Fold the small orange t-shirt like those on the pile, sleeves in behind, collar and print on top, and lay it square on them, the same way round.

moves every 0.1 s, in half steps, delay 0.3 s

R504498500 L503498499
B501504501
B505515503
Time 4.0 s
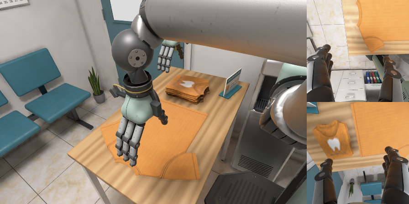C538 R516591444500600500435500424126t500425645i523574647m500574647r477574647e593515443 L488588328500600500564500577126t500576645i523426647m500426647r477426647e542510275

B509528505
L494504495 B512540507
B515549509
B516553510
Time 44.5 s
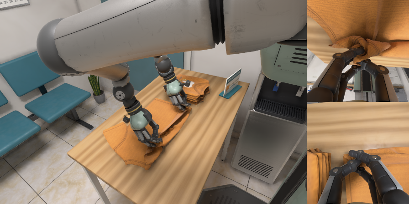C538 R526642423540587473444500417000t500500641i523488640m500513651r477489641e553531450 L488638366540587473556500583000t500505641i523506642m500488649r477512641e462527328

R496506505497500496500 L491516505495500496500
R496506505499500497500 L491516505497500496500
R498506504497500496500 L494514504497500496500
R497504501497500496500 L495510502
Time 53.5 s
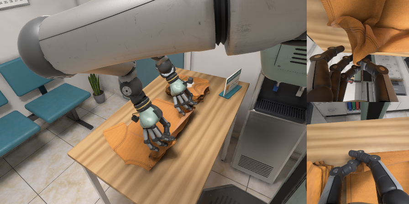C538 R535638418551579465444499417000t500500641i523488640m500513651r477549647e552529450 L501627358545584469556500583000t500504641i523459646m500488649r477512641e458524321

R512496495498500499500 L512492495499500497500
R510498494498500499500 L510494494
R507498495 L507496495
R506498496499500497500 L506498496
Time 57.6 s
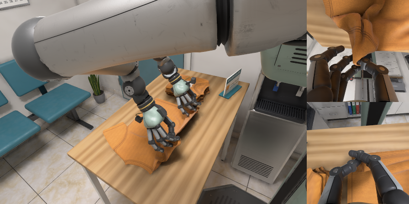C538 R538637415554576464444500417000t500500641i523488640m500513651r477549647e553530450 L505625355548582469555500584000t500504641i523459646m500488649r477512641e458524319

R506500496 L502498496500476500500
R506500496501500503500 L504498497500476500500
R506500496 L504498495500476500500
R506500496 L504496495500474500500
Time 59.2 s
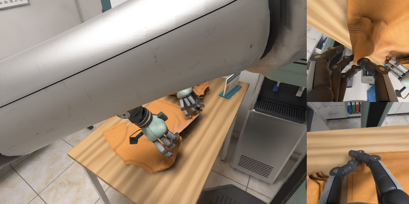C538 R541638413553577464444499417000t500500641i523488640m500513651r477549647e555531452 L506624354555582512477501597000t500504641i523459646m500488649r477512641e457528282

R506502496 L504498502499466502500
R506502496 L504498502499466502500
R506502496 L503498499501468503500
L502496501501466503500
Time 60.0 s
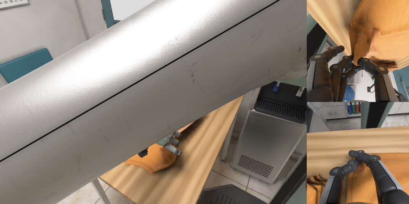C538 R543639411553577464444499417000t500500641i523488640m500513651r477549647e556532453 L506624355540584536433500574000t500504641i523459646m500488649r477512641e463529265

R502496501 L502496501497468501500
R499496502 L502496501499468502500
R499496502 L499498502499468502500e504500493
R499494502498498499500 L501498503497468501500
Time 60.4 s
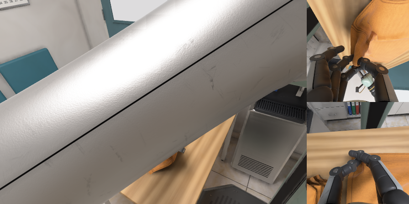C538 R543639411554576464444500417000t500500641i523488640m500513651r477549647e556532452 L506624356530585544416501555000t500504641i523459646m500488649r477512641e466529260

R498494504 L498496504496468503500
R498494504499500497500 L500498504497468501500
R501496503 L500498504499470502500
R499496502 L501498503499470502500
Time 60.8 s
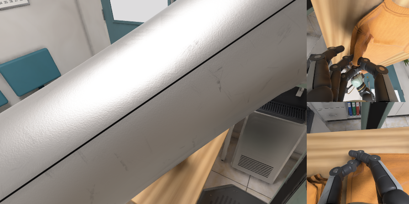C538 R542638411554575463445499417000t500500641i523488640m500513651r477549647e555532452 L506623357517586548405501532000t500503641i523459646m500488649r477512641e467530257

R498496504 L499498502497470501500
R498496504 L498498504497472501500
R498496504 L497498505497472501500
R496496503 L497498505499474502500
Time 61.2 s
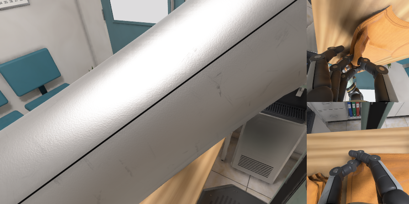C538 R541637412555575463445500417000t500500641i523488640m500513651r477549647e554532451 L505623357505587550400500510000t500503641i523459646m500488649r477512641e468532257

R496496505 L497500505499474502500
R496496505 L498500504498474499500
R496496505 L498498504498476499500
R495496506 L496498505497476501500
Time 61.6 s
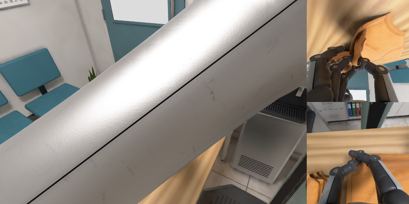C538 R540637413555575463445500417000t500500641i523488640m500513651r477549647e553531450 L503623358494587548401500489000t500503641i523459646m500488649r477512641e468535259

R495496506 L497500505497476501500
R496496505 L496500505499478502500
R494496504e486490489 L496500505499478502500
R496496505e481488489 L496500503498480499500
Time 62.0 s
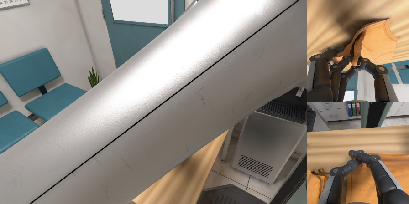C538 R538636414555575463445500417000t500500641i523488640m500513651r477549647e552531449 L502623359486588545405500470000t500503641i523459646m500488649r477512641e468538262

L499498502500488500500
hold
R503498499
hold
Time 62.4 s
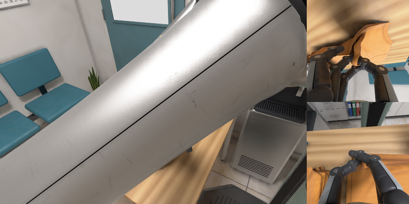C538 R537636415555575463445500417000t500500641i523488640m500513651r477549647e550529448 L500623360480588542410500456000t500503641i523459646m500488649r477512641e467541267

L503500499
hold
hold
hold
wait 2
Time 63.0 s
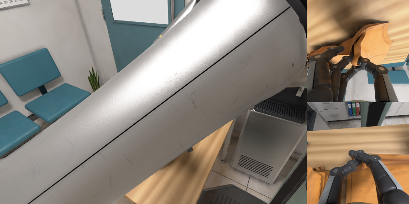C538 R537636415555575463445500417000t500500641i523488640m500513651r477549647e550529448 L500623360479588542410500456000t500503641i523459646m500488649r477512641e467542267

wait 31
R499500502 L498502504498500499500e492496516
R496500505 L493506505496500498500
R495500506 L489508508495500497500
R492500507 L487508509495500497500
R492500507 L485510508495500497500
R492500507 L487512509493500496500
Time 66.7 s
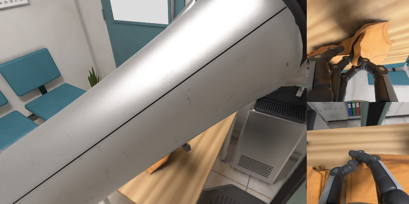C538 R536636415555575463444500417000t500500641i523488640m500513651r477549647e549529447 L499624361480589541410500456000t500503641i523459646m500488649r477512641e466541269

R492502507 L486512511493500496500
R492502507 L483514512493500496500
R492502507 L484516510492500498500
R492504507500500500500 L484518510492500498500
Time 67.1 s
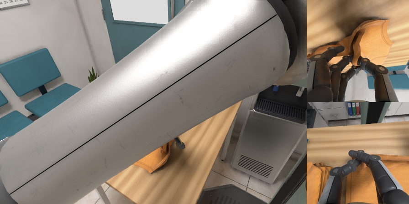C538 R533636417555575463445500417000t500500641i523488640m500513651r477549647e548529445 L495627363482591537410500456000t500503641i523459646m500488649r477512641e465542274

R494506508 L484518510491500496500
R494506508 L484520510491500496500
R495508506 L486522511493500496500
R495510506501500503500 L487522509493500496500
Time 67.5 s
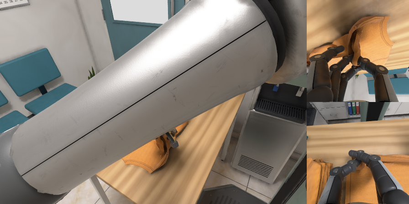C538 R531637419555575463444500417000t500500641i523488640m500513651r477549647e545530442 L491631365484594531410500456000t500503641i523459646m500488649r477512641e464543279

R496510505 L490522506493500496500
R497510505502500501500 L490522506491500496500
R497510505502500501500 L490520506490500497500
R498510504 L491518505492500498500
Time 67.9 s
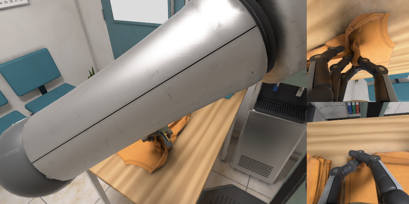C538 R529639420555575463444499417000t500500641i523488640m500513651r477549647e543532438 L488636368488596526410500456000t500503641i523459646m500488649r477512641e463544284

R499510502501500503500 L494518504493500496500
R501510503 L494518504493500496500
R501510503 L496514505493500496500
R502508501502500501500 L498512504495500497500
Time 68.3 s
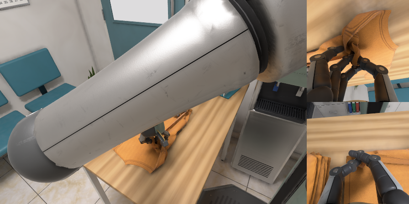C538 R527642421554576463444500417000t500500641i523488640m500513651r477549647e542534435 L485641369490598520410500456000t500503641i523459646m500488649r477512641e463545289

R503504499
L503502499
hold
hold
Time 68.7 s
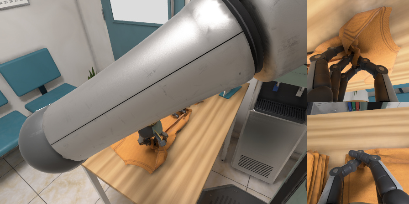C538 R527644422554576464444500417000t500500641i523488640m500513651r477549647e542536433 L484644370493599515410500456000t500503641i523459646m500488649r477512641e464546293

hold
hold
L500498500
R506496501 L499498502
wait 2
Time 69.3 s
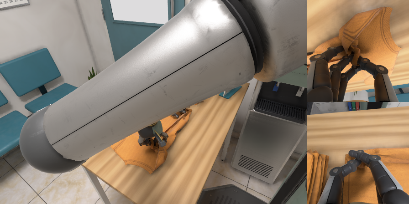C538 R527645422553576464444500417000t500500641i523488640m500513651r477549647e542537433 L484645370493599515410500456000t500503641i523459646m500488649r477512641e464547293

hold
Rt500479505i500526507m500503496r500467500 Lt500518505i500524501m500496497r500473506
Rt500472505i500525506m500507494r500470500 Lt500525505i500520500m500491496r500468506
Rt500465504i500525504m500512493r500479499 Lt500531505i500514500m500486496r500474504
Rt500477502i500521502m500514498r500498499 Lt500522502i500500499m500483497r500476501
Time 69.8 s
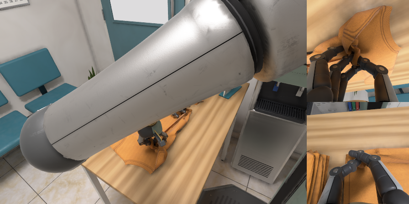C538 R527644422553576464444500417000t500500641i523488640m500513651r477549647e542536433 L484644370493599515410500456000t500503641i523459646m500487649r477512641e464547293

Rt500489500i500518501m500512501r500507500 Lt500512500i500493500m500482498r500476500
Rt500494500i500517501m500510502r500510500 Lt500506500i500491500m500487500r500475499
Rr500508500 Lm500491501r500481499
Ri500506500m500504501 Lt500501500m500498502r500491499
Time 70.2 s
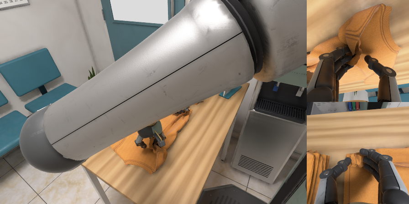C538 R527644422554576464444500417034t500471645i523516646m500523644r477523647e542536433 L484644370493599515410500456036t500529646i523476647m500475645r477482646e464547293

Lm500503502r500504501
Lm500505501r500509501
hold
hold
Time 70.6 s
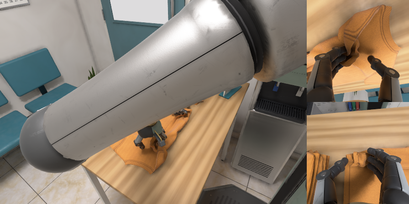C538 R527644422554576464444500417048t500466645i523532647m500532646r477532647e542536433 L484644370493599515410500456055t500534646i523468647m500462645r477458645e464547294

hold
hold
L503496499r500501500
hold
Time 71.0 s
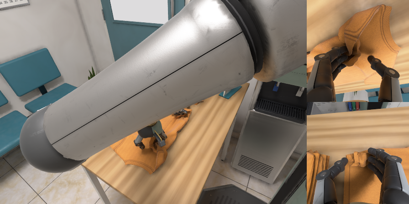C538 R527644422554576464444500417050t500465645i523533647m500533647r477533647e542536433 L484644370493599515410500456050t500534645i523468647m500467646r477466646e464547294

R504496500
L502496501
hold
R504496497501500503500 L502496501498500499500
R503494499 L502494501
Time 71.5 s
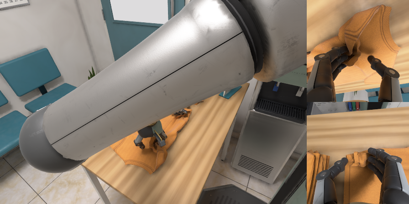C538 R527644422554576464444500417050t500465645i523533647m500533647r477533647e542536433 L484644370493599515410500456050t500534645i523468647m500467646r477466647e464547293

R503490504502500505500 L498490504497500501500
R500488504504500506500 L496488503
R497486505504500506500 L496488505498500499500
R498486504504498506500 L496488503496502498500
